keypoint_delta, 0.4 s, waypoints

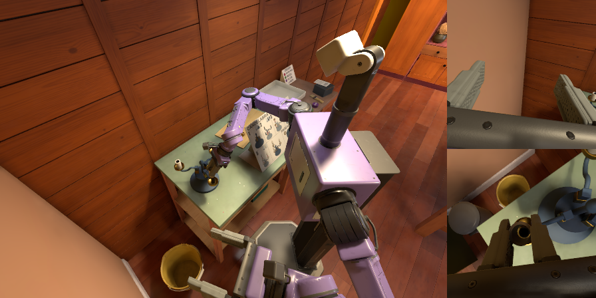R -89 775 598, -49 86 -17, -33 0 94, 26. L -52 455 132, -93 7 35, 36 13 92, 94. Base. Camera 1001, -3 72 69, 100 4 0

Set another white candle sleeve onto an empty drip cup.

R500540501499501503501501495 L500500500
